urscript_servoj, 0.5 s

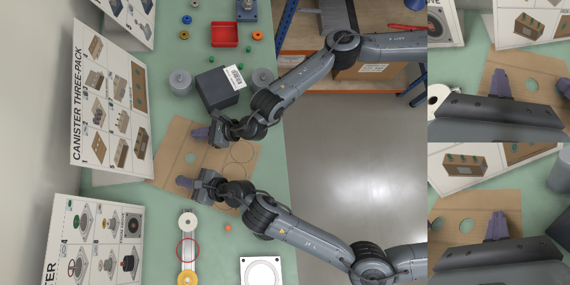R joints 74 12 -80 59 -33 -51 -72, 790 -77 18, 81 -10 -57, -12 -99 0, 0. L joints 66 15 -56 53 -30 -31 -112, 824 87 32, 78 -23 -58, -28 -96 0, 0. Torso joints 327. Base. Camera 746 270 954, -2 -32 -95, -100 -3 3
servoj([1.2930, 0.2160, -1.3886, 1.0264, -0.5813, -0.8981, -1.2527]) # right
rq_move(255) # right
servoj([1.1494, 0.2577, -0.9842, 0.9250, -0.5271, -0.5474, -1.9601]) # left
rq_move(255) # left
set_torso([0.327])
set_base([0.000, 0.000, 0.0000])

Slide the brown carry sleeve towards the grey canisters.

servoj([1.2963, 0.2074, -1.4167, 0.9949, -0.5379, -0.8670, -1.2722]) # right
rq_move(241) # right
servoj([1.1630, 0.2426, -0.9901, 0.8858, -0.5046, -0.5383, -1.9694]) # left
set_base([0.000, 0.000, 0.0001])
